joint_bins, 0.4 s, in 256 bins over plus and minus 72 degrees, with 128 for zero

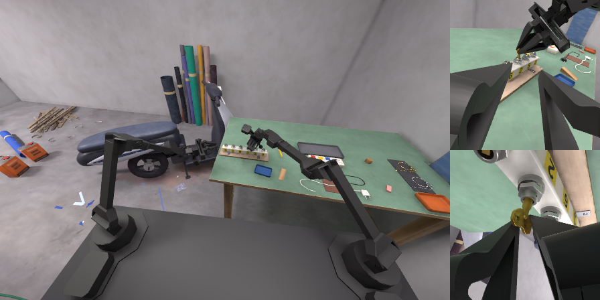R joints 35 58 34 2 49 -37, 643 -55 899, 50 39 -77, -85 40 -35, 11. L joints 20 33 105 127 58 33, 539 144 947, 45 -89 -5, -89 -45 0, 26. Camera -124 10 1514, 74 8 -66, 11 -99 0

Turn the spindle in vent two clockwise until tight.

128 128 128 128 128 189 44 128 128 128 128 128 128 102
